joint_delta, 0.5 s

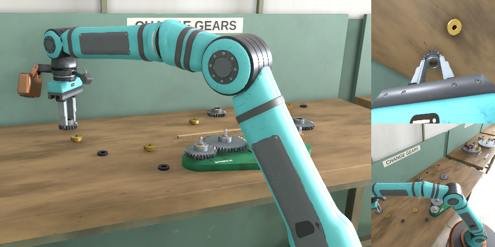R joints -25 26 69 0 85 -18, 839 362 41, 0 0 -100, -69 73 0, 33. Base. Camera -344 660 408, 82 -49 -30, -51 -86 2

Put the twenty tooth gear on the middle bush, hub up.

R530368644500486601490 B500500500
